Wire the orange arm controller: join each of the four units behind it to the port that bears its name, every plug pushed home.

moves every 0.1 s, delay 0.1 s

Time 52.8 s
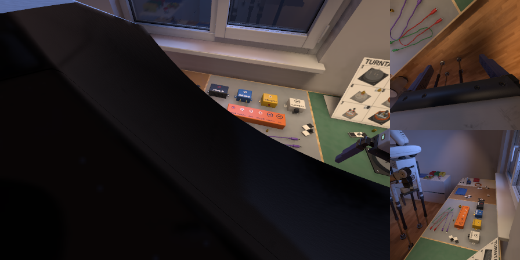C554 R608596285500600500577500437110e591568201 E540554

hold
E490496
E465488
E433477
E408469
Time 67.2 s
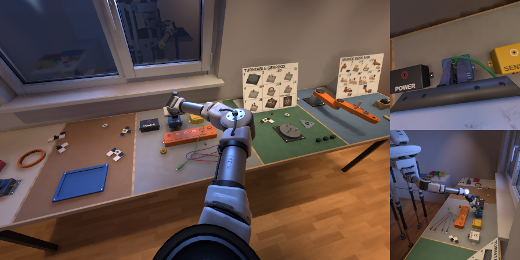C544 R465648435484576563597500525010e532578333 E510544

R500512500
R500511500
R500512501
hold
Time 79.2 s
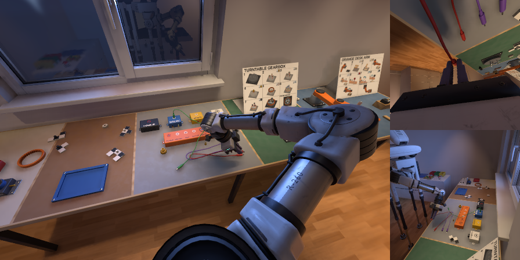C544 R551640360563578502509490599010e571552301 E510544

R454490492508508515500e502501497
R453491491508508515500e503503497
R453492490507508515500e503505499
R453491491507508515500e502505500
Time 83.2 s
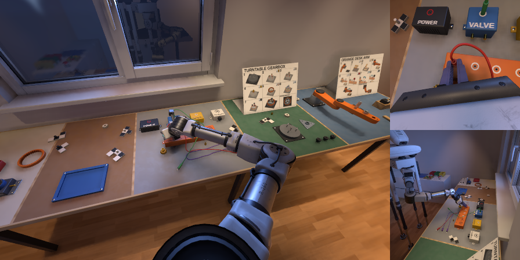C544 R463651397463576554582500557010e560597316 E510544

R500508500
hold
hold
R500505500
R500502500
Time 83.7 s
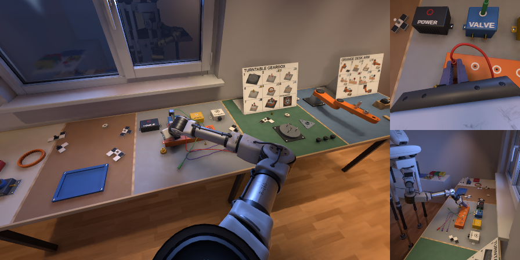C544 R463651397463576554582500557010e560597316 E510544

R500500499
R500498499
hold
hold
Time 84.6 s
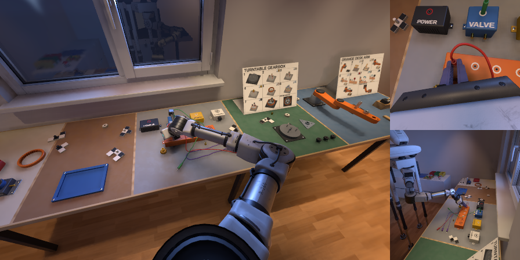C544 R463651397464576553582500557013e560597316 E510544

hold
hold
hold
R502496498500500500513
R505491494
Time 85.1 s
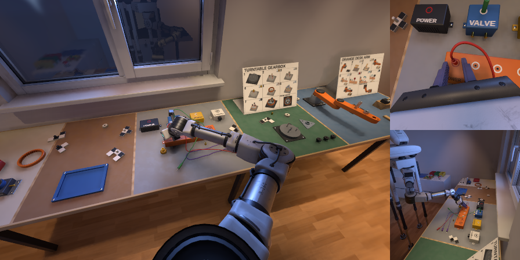C544 R463652396464577553582500557030e560597316 E510544

R508484489499501500500e510488494
R509481485497502500500e510485494
R509481485493503500500e508483496
R508482486490505500500e503482500
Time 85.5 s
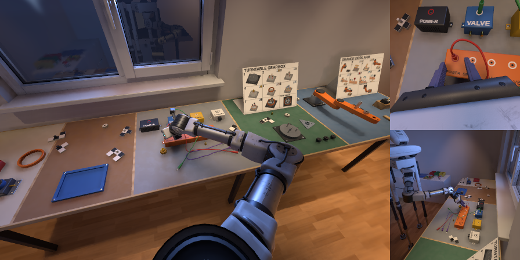C544 R466646392464577552583501555043e564593314 E510544

R507485487487507500500
R506487488485508500500
R506488489484508499500
R505488489483508499500
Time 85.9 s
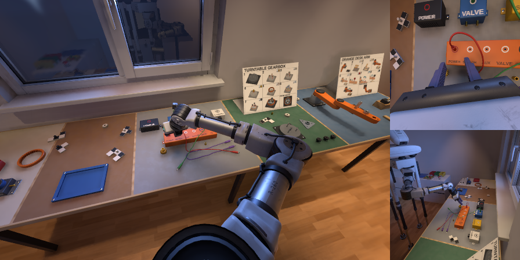C544 R469639386469586541588510546043e564586314 E510544

R505488488483509499500
R505487488484509500500e494487506
R505487488484508500500
R506488488484508499500
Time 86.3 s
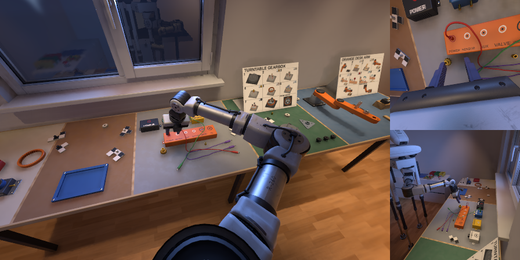C544 R471633381474594522593519530043e561581317 E510544

R506491487484509499500
R506494485484509500500
R507498483484509500500
R507501482483508499500
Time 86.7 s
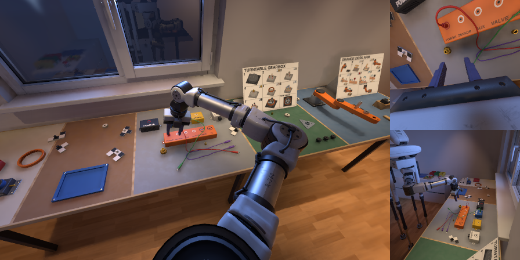C544 R474629375476597502596523513043e559578318 E510544

R507502483483508499500
R507503482484509500500
R508503482484509500500e503501499
R508502482484508499500e502500499
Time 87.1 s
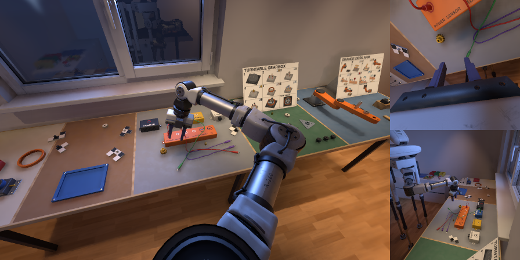C544 R477630367476595481597523494043e559580318 E510544

R506504483484508499500e500505500
R505507485483509500500e500508500
R503509487484509500500e499511500
R502511488484508499500e497513502
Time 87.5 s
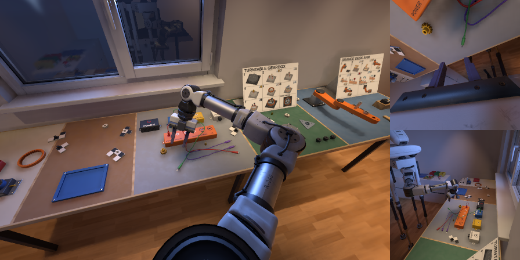C544 R480632360473588462595519476043e560582318 E510544

R500513490484508499500
R500514491484509500500
R501512491484509500500
R501514491485508500500
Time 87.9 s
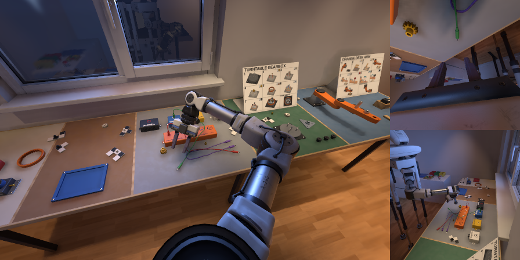C544 R481636355468577445591510461043e559588318 E510544

R500516492487506500500
R500517494490505500500
R500517497494503500500e497509500
R500515499
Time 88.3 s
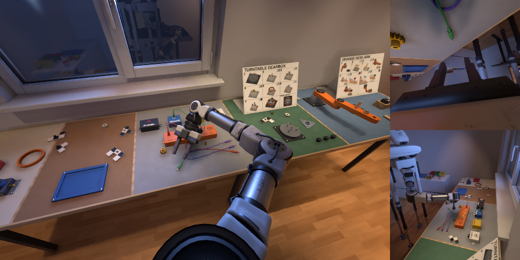C544 R481643352462565435587501450043e558595318 E510544

R500510500
R500505500
hold
hold
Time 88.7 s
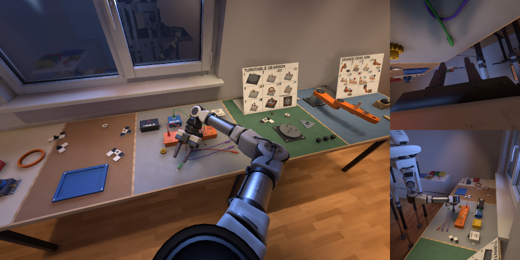C544 R481648352461564434586500450043e557597318 E510544

hold
R500505500500500500481
R500511499
R499518499500499500500
R500523499500498499500
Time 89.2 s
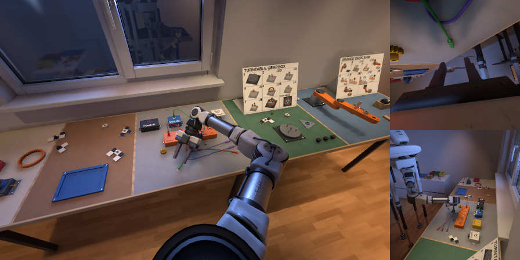C544 R481650352461564434586500450043e556599318 E510544

R500522499
R500519499500499500500
R500514500
R500510500e498501501
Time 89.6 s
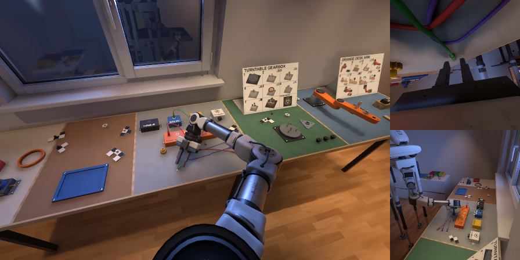C544 R481660351463564433587500451024e554603318 E510544

R500506500
R500504501
hold
hold
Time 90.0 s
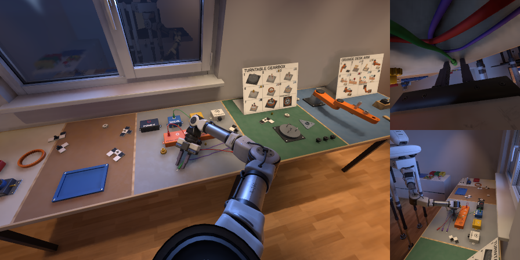C544 R481662352463564433588500452024e553604319 E510544

R500502500501500499476
R500501500
hold
R500501501500501500500
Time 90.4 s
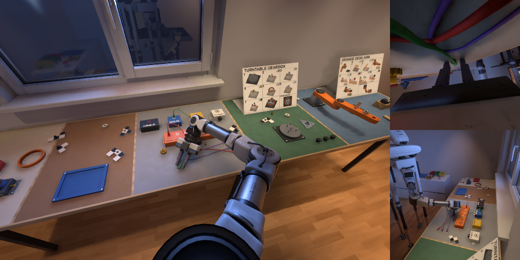C544 R481662351463564433588500452024e554604319 E510544

hold
hold
hold
hold
R501496500
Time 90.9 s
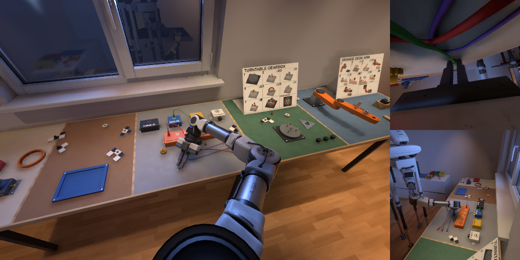C544 R481662352462564433587500451010e554604319 E510544

R501490500
R500481500502499499500
R500475500504499498500
R501471501508499497500
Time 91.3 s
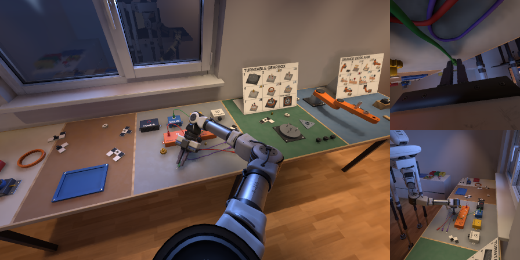C544 R481656351464566434588500452010e555602318 E510544

R501471502512498496500e512473497
R501471504515497495500e511467498
R502472506516497494500
R504474509517497494500
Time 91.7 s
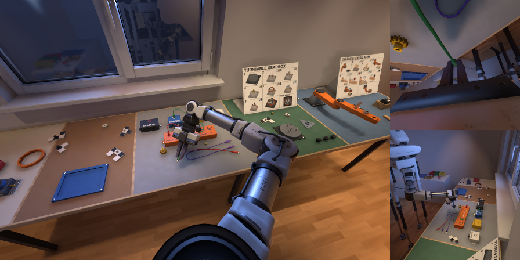C544 R481643353471580447589503455010e559590318 E510544

R506476514518497494500
R509479519518497493500
R510481523517497493500
R510481525517497493500e501473497
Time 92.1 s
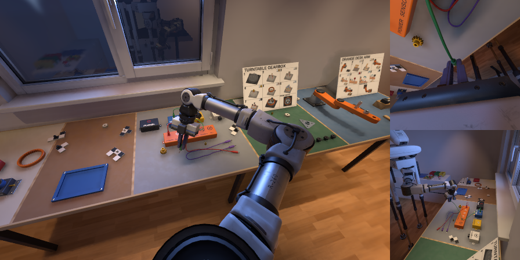C544 R484633360481593470592506461010e562578316 E510544

R511481526518497494500
R511481526518497494500
R511482527518497493500
R511485527518497493500
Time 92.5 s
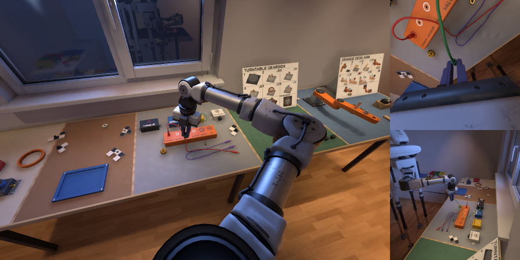C544 R489625371491599495594507466010e563568315 E510544

R510491527518497493500e501486496
R511500529518497493500e501491497
R510507530518497494500e501496498
R510511530518497494500e501500499
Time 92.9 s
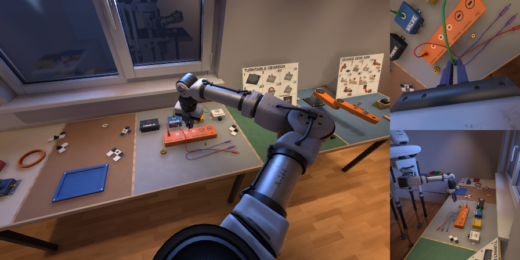C544 R493623384501598521596505472010e563562313 E510544

R510512530518497493500e501503500
R508513530518497493500e499504502
R506515529518497494500e498506503
R503518526516497494500
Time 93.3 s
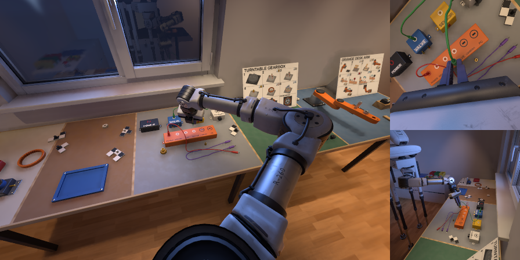C544 R497628397508588547598503478010e563563313 E510544

R501521522514497495500
R499525515510498497500
R499527508506499498500
R500523503503500499500e496513505
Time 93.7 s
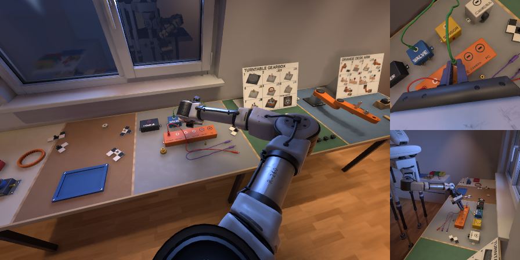C544 R497638405511578562598500482010e562569316 E510544

R500518501e499509502
R500511500e498505502
hold
R500501500
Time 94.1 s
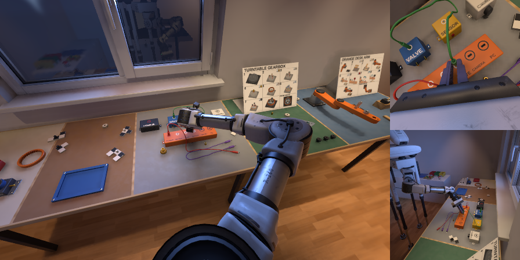C544 R497644406512577563598500482010e561573317 E510544

hold
hold
hold
hold
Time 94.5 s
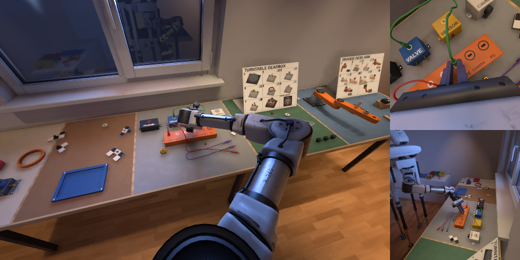C544 R497644406512577563598500482010e561573317 E510544

hold
hold
hold
R500503500
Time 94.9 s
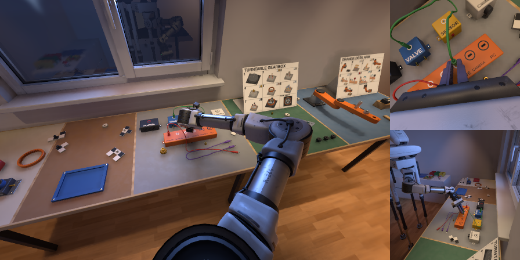C544 R497644406512577563598500482010e561573317 E510544

R499506500
R499507500
R499508500
R500509500
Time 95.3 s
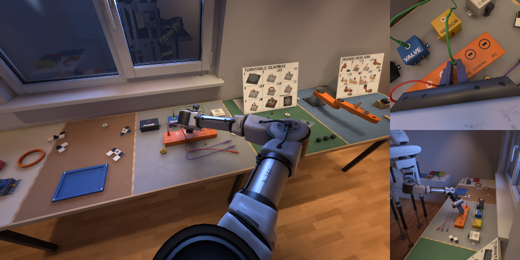C544 R497646406512577563598500482010e560574317 E510544

R500510500
R500510499
R500512499
R500510499
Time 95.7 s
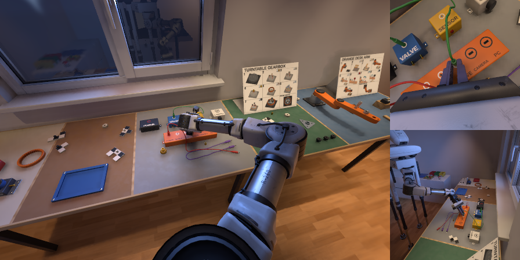C544 R497650406512576564598500482010e560577318 E510544

R500510499
hold
hold
R500503499
R500501499e500495502
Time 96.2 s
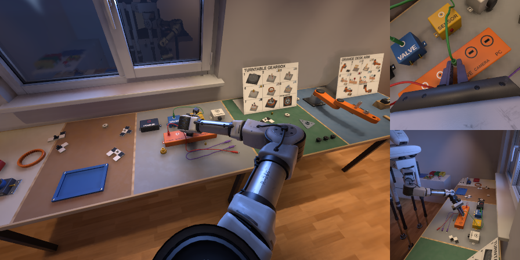C544 R497651406512576564598500482010e560579318 E510544

R499499499
R499498499
hold
hold
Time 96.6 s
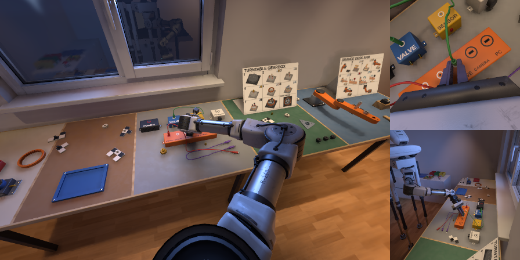C544 R497652406512577563598500481010e560578318 E510544

R500500499500500500520
R499502499
R499503499
hold
hold
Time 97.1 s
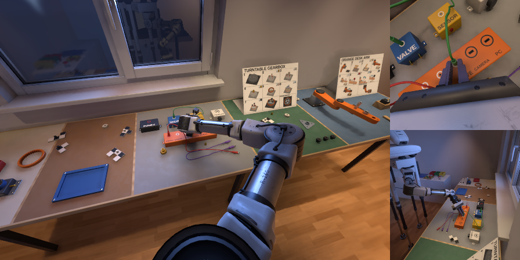C544 R497652406512576563598500481020e560579318 E510544

hold
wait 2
R500496497500500500514
R499491492
R499484487499499500500
